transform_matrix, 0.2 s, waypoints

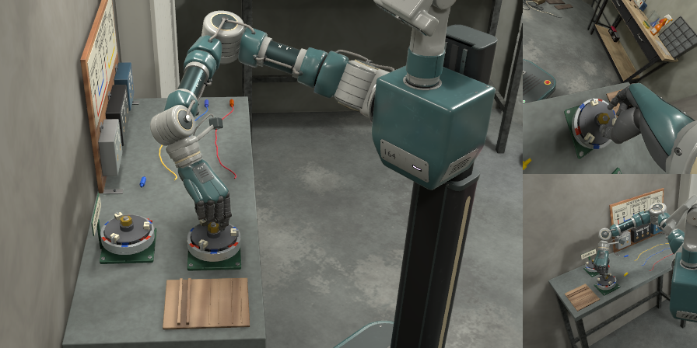R 484 -181 93, -1 -1 -100, -3 100 -1, 21, tips 14 22 124, 15 72 126, 7 44 73, -10 40 63, -22 40 57. Base. Camera 1256 846 1063, -55 -62 -55, -75 66 1
matrix: -0.999 -0.034 -0.009 0.484 -0.034 0.999 -0.005 -0.181 0.009 -0.005 -1.000 0.093; gripper: 0.021; thumb: 0.014 0.022 0.124; index: 0.015 0.072 0.126; middle: 0.007 0.044 0.073; ring: -0.010 0.040 0.063; little: -0.022 0.040 0.057
base: 0.000 0.000 0.000

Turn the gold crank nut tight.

matrix: -0.999 -0.033 -0.010 0.477 -0.033 0.999 -0.005 -0.179 0.010 -0.005 -1.000 0.125; gripper: 0.023; thumb: 0.015 0.019 0.124; index: 0.015 0.075 0.126; middle: 0.007 0.044 0.075; ring: -0.010 0.040 0.064; little: -0.022 0.040 0.059
